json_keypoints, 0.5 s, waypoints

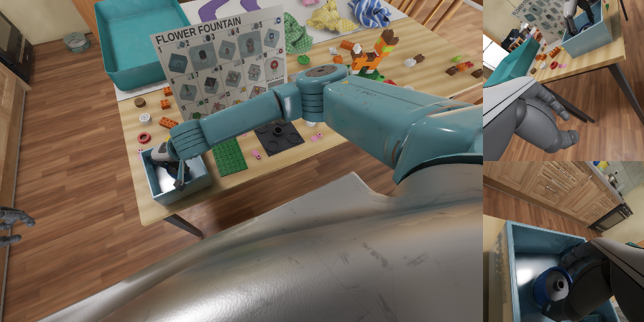R 422 54 53, 4 -5 -100, 71 70 -1, 52, tips 16 13 124, 24 80 126, 7 79 125. L 381 419 103, 0 0 -100, -64 77 0, 10, tips 15 -29 124, 15 -64 126, 7 -43 74. Base. Camera 116 -26 572, 42 -19 -89, -41 -91 0
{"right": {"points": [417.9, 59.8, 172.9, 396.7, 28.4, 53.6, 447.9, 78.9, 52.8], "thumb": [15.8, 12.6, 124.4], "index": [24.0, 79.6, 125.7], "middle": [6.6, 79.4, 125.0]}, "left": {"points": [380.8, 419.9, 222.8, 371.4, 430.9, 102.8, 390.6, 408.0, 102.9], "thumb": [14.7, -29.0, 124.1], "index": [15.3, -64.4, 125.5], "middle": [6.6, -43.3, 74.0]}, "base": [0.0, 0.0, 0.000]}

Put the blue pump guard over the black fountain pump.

{"right": {"points": [417.9, 59.9, 159.2, 401.9, 33.8, 39.8, 442.6, 73.9, 39.2], "thumb": [16.4, 29.2, 122.4], "index": [23.1, 71.7, 125.0], "middle": [6.6, 70.1, 123.1]}, "left": {"points": [380.8, 419.9, 222.8, 371.2, 431.2, 102.8, 390.7, 407.8, 102.9], "thumb": [14.8, -28.9, 124.1], "index": [15.8, -64.6, 125.6], "middle": [6.6, -43.5, 73.6]}, "base": [0.0, -0.1, 0.000]}
